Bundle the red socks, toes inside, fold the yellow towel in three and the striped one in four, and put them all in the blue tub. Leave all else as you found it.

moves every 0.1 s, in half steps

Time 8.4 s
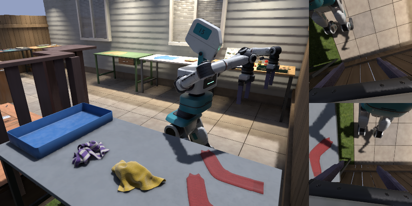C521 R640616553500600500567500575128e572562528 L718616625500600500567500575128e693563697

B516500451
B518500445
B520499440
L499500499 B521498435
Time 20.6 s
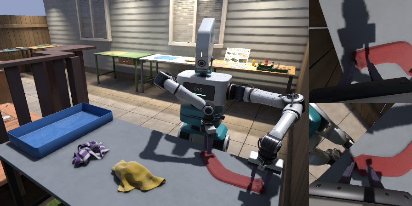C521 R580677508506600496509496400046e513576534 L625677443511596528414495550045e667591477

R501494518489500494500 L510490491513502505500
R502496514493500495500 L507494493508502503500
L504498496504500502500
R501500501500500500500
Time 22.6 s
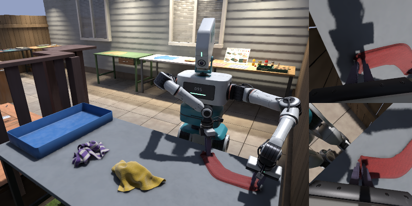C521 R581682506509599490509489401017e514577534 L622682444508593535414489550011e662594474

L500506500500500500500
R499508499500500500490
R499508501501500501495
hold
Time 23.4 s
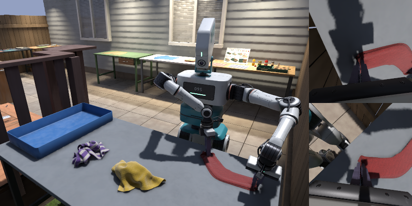C521 R581682505509599490509489401005e513577534 L622682444508594534414489550005e663594474

R502482485504500504500
R505462471503500506500
R507444458500498506500
R511442447494492503500
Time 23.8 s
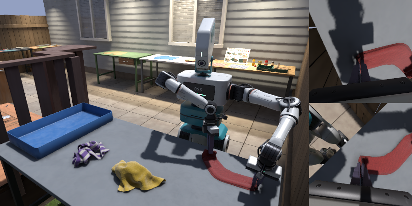C521 R582673498506599491510490401005e516576534 L622682444508594534414489550005e663594474

R512448440485488498500
R514464435476488492500
R516480434469488487500
R517492441462488486500
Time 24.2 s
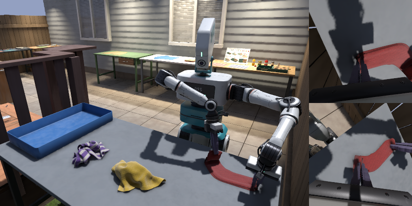C521 R585666484514595473518471406005e515574535 L622682444508593534414489550005e663594474

R516500450460490486500
R517506457462492486500
R519514461469494487500
R517522465480496494500e498534489
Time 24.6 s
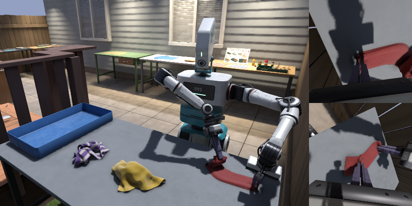C521 R589667476524585452519448417005e514572535 L622682444508594534414489550005e663594474

R514528468490498495500e499546484
R511522474e502538487
R508516482497500500511e502530490
hold
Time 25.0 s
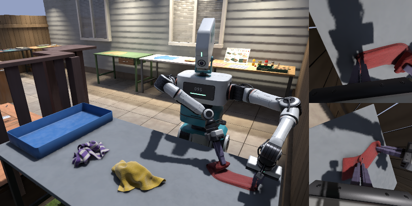C521 R591672470526582449519444419006e514581533 L622682444508594534414489550005e663594474

R500504497
hold
R499500499500500500534
R500498497
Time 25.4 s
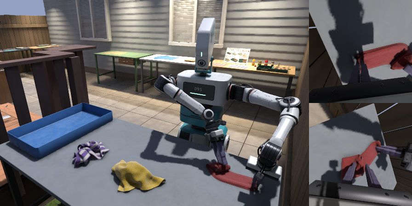C521 R591672470526582448519443420047e514581532 L622682444508594534414489550005e663594474

R503498494
R506498486e503510497
R509500481e503520494
R509500478e503522494
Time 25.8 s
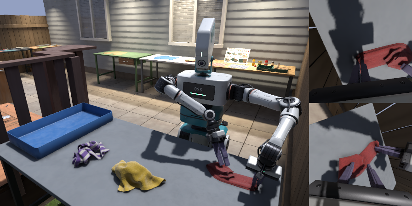C521 R593672467526582448519443420050e515583532 L622682444508594534414489550005e663594474

R511494474e506520495
R511488474
R509484478
R506488486
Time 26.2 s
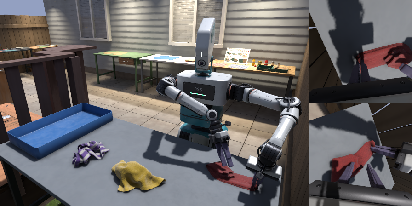C521 R595669462526582449519444420050e516586531 L622682444508594534414489550005e663594474

hold
hold
hold
hold
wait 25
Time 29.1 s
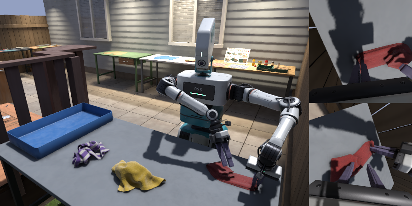C521 R595669462526582448519443420050e517586531 L622682444508594534414489550005e663594474

R488494505 L498500504497500497500
R474484513500500500494 L491490508496500496500
R455470525 L482474513493500495500
R440460536501500501489 L475460517489500494500
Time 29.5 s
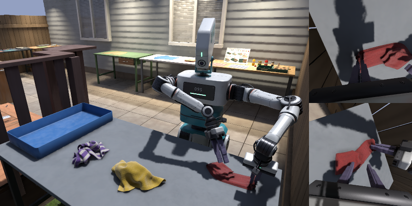C521 R587664466526582448519443420040e511582533 L619678446511595530414494550005e663592475

R430458542503502500500 L471454521487500495500
R427460545504504499500e427458542 L468452524490500498500
R423468546510508499500e433464545 L465452524490502501500
R420478549517514498500e439472546 L464454525490502501500e503472506
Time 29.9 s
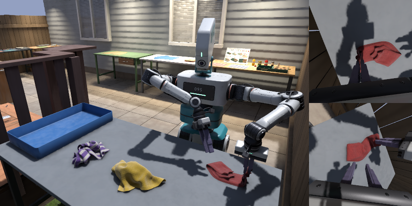C521 R571656476524584451514447416039e495573542 L612667451512597521414500552005e665587477

R416484550520518498500 L464456525491502502500e500472506
R416488550523520498500 L462456527490502504500
R416490550523522498500 L461462528488504505500
R416490550521524499500 L458470531486504508500
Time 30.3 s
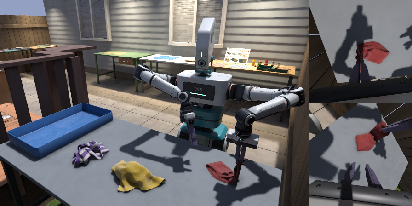C521 R552653487519590461500461408039e482570552 L603658457509599512416501553005e665582478

R414490552523524501500 L456486535484504509500
R416490553523524501500 L456500535485504511500
R416490550521524502500e465488551 L456516535490504509500
R416492550520524504500e469488553 L459530535493504507500
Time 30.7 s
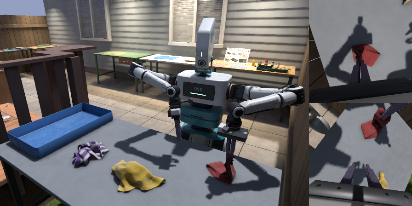C521 R534651498512595473483475405039e473568564 L594660465503600502417501556005e665580478

R416490550520526504500e471492551 L462538535496504504500
R416490550520526504500e472496550 L463538534498504504500
R416490550520526504500e477496549 L463536531
R416490550518524505500e478496550 L469536528500502503500
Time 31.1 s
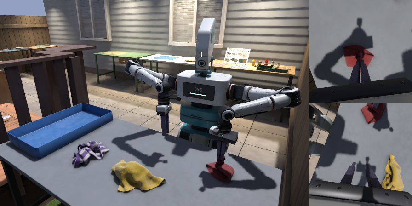C521 R515648509506599485464488407039e466567576 L586668472501600500418500557005e659582475

R419490548517524506500 L473532524
R427492545517522506500 L478528520
R443494533513518505500 L484522512
R464496520507512505500 L488514508500500500511
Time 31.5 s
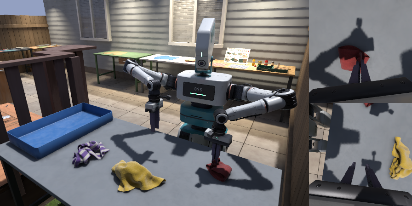C521 R502647517501600493452495412039e462567585 L582673476500600500418500558005e653583473

R483498511
hold
R500500500501500501500
hold
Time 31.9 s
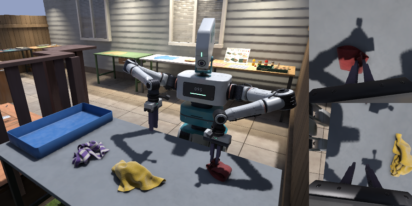C521 R500646519500600495450495413039e462567586 L581674476500600500418500558016e652583473

hold
L500500500500500500534
L499498501
L496498504e496488501
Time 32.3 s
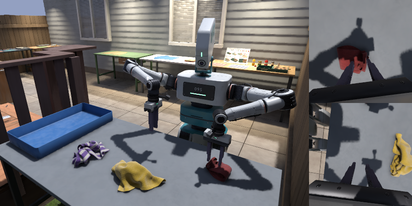C521 R500646518499600495450495413039e462567586 L581674476500600500418500558050e652583473

L491498508e489490500
L485498514
L478498520
L472496526
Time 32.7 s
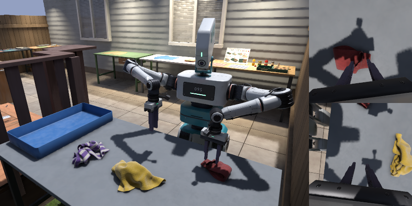C521 R500646518499600495450495413039e462567586 L577673480500600500418500558050e648582472

L469488528
L472482526
L482486516
hold
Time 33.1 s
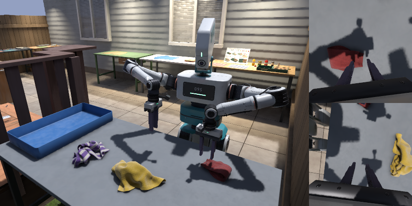C521 R500646519499600495450495413039e462567585 L572670484500600500418500558050e642580472

L500500500
hold
hold
L500498500
L500488500
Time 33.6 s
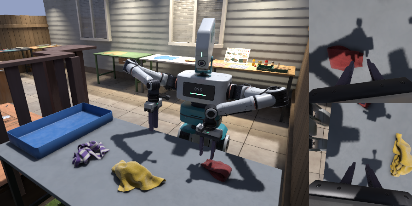C521 R500646518499600495450495413039e462567586 L572670484500600500418500558050e643580472

L500474497500500500509
L504460496500492500500
L507454493500482500534
L513464488500468500500
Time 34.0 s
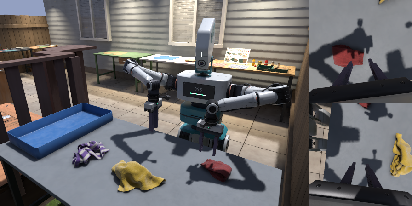C521 R500646518499600495450495413039e462567586 L573662483500600500415500552073e645577473

L519480482500454500539e525484510
L525490477500444500500
L527494476500440500522
L527500476500438500500
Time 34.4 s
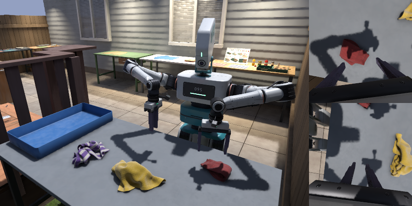C521 R500646519500600495450495413039e462567586 L577659479499600500402499520122e651575475

L527506476500438500500
L525510474499440499500
L525512474499440499500
L525514477500442500500e520500506
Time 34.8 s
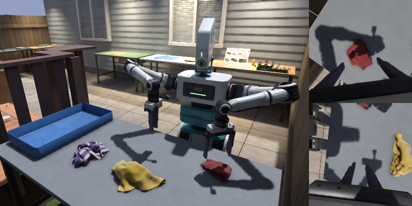C521 R500646518500600495450495413039e462567586 L583661473500600500405500468127e657576476

L524514478500446500500
L518510484500460500500
L510506491500474500500
L504504496500486500500
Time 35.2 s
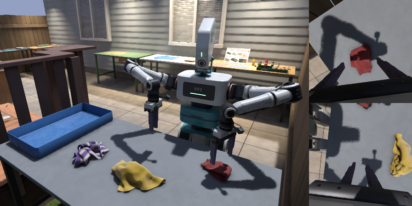C521 R500646518499600495450495413039e462567586 L587663470499600500420499440127e660577477

hold
hold
hold
L499516501501502499500
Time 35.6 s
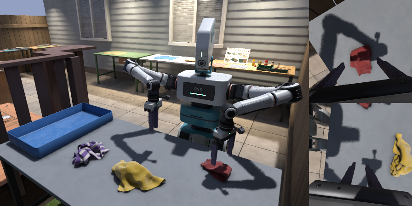C521 R500646519499600495450495413039e462567586 L587664470500600500421499438127e660577477

L496536501501504499500
L497550500500504500500
L497554500
L499556501
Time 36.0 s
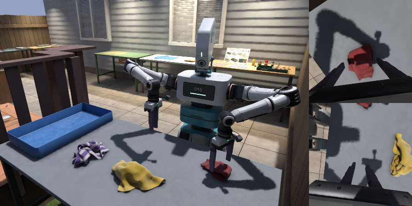C521 R500646518499600495450495413039e462567586 L587675470500600500420500440127e658581475

L500554500
L500542500e496524493
L500528500e500526494
L500514500
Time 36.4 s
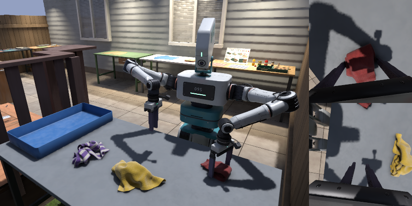C521 R500646518499600495450495413039e462567586 L587683470500600500420500440127e656586473

L500506500
hold
L500502500500500500460
L500502500500500500460
L500502500500500500460
hold
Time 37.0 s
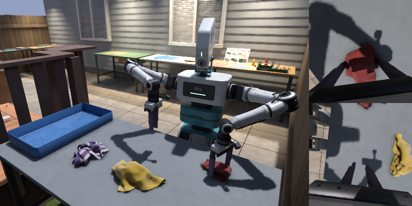C521 R500646519499600495450495413039e462567585 L587683470500600500420500440121e656587473

hold
L499502499500500500460
L500502500500500500490
L500502500500500500490
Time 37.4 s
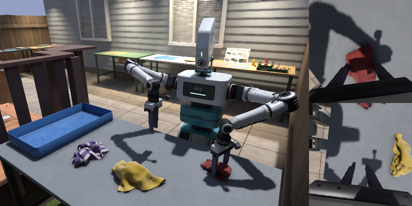C521 R500646519499600495450495413039e462567585 L587683470500600500420500440071e656587473

L500502500500500500490
L501502501500500500490
L500502500500500500490
L500502500500500500490
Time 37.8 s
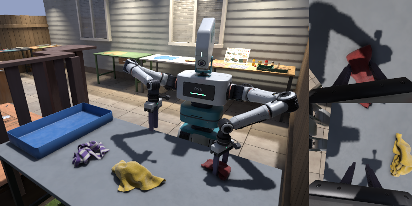C521 R500646519499600495450495413039e462567585 L587683470500600500420500440060e656587473

L500502500500500500490
L500502500500500500490
hold
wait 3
L501502501500502500490
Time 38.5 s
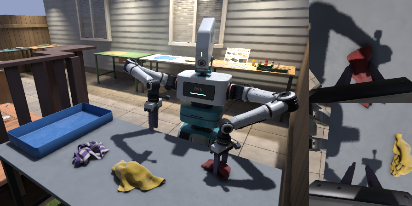C521 R500646519499600495450495413039e462567585 L587683470500600500420500440050e656587473

L501502501500502500490
L501502501500500500490
L500502500500500500490
L500502500500500500490
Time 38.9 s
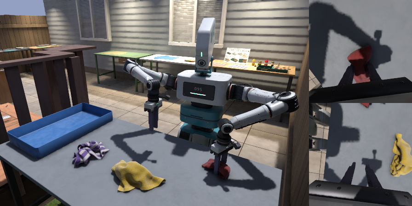C521 R500646519499600495450495413039e462567585 L587683470500600500420500440040e656587473

L500502500500500500490
L500502500500500500490
L500502500500500500490
L500502500500500500490
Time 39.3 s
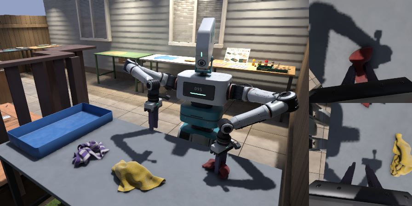C521 R500646519499600495450495413039e462567585 L587683470500600500420500440022e656587473

L500502500500500500490
L500502500500500500490
L500502500500500500490
hold
